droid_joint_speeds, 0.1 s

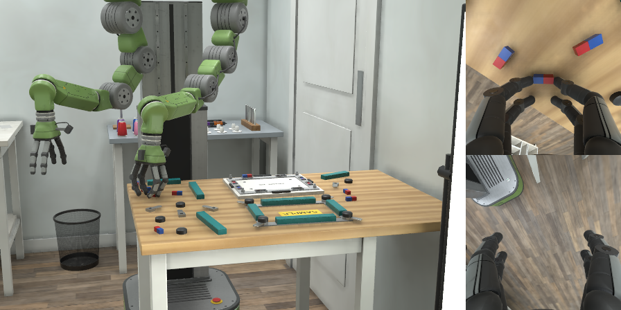R joints 50 -26 58 74 130 135 103, 306 -464 73, 0 1 -100, 92 -38 0, 126, tips 18 -74 147, 18 74 147, -18 74 147, -18 -74 147. L joints -39 27 18 43 31 -98 -68, 509 -160 17, 8 -9 -99, 74 68 0, 30, tips 18 22 146, 18 -23 146, -18 -22 145, -18 21 146. Torso joints 766. Base. Camera 2313 -312 509, -95 22 -20, 23 97 0

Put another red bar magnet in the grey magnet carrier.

[0.00, 0.00, 0.00, 0.00, 0.00, 0.00, 0.00, 0.00, 0.000, 0.000, 0.000, 0.000, 0.000, 0.000, 0.000, 0.000, 0.000, 0.000, 0.000, 0.000, 0.00, 0.00, 0.00, 0.00, 0.00, 0.00, 0.00, 0.90, 0.000, 0.000, 0.000, 0.000, 0.000, 0.000, 0.000, 0.000, 0.000, 0.000, 0.000, 0.000, 0.000, 0.000, 0.000, 0.00]
